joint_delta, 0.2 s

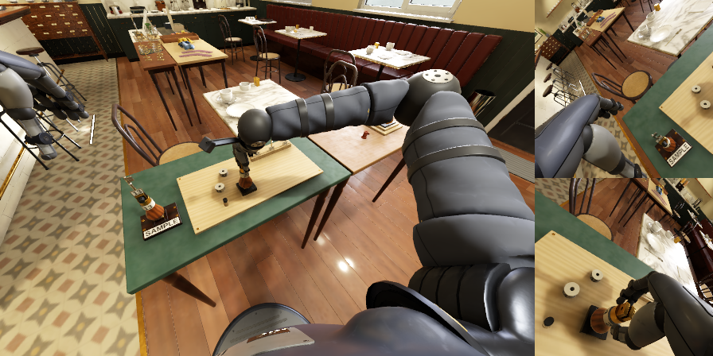R joints 104 33 -104 113 61 -72 82, 537 -74 942, 0 -1 -100, 100 8 0, 29, tips 14 24 124, 24 67 125, 6 68 125, -10 42 56, -22 42 51. L joints 116 54 -73 114 87 -100 59, 468 216 1174, 0 0 -100, -100 0 0, 96, tips 15 12 123, 21 -106 124, 4 -106 125, -13 -107 122, -28 -104 102. Torso joints 626. Base. Camera 125 -24 1336, 64 -20 -74, -30 -95 0

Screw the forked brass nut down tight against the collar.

R489562503488569663209501t501500500i500502500m500501500r500498506l501498505 L499501500501499501500500 B500500500
